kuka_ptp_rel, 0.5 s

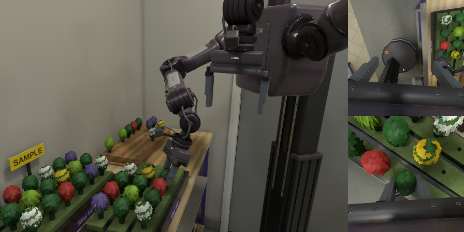R joints 63 11 -97 90 -67 -47 155, 438 41 114, 38 4 -92, 12 -99 1, 36. L joints 157 62 -135 137 -83 31 -159, 333 260 416, 0 0 -100, 72 -70 0, 110. Torso joints 836. Base. Camera 616 760 546, -26 -93 -28, -96 26 2

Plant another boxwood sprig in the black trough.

R: PTP_REL {A1 0.01, A2 -0.07, A3 0.09, A4 -0.19, A5 -0.16, A6 0.22, A7 -0.05}
R: GRIP(62.3)
